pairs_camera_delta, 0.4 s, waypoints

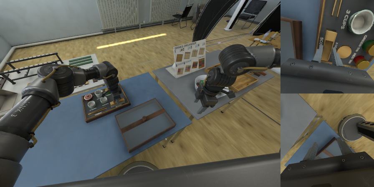R 319 70 559, 0 65 76, -11 76 -65, 64. L -178 54 777, 1 65 76, -45 -68 58, 28. Base. Camera 692, 0 -65 -76

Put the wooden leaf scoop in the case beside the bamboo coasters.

R: position x=+0 y=+0 z=+0 | L: position x=+0 y=+3 z=+2 rotation rx=+0.1 ry=+0.1 rz=+0.2 grip=-5 | base forward=+0 left=+0 turn_left=+0.0
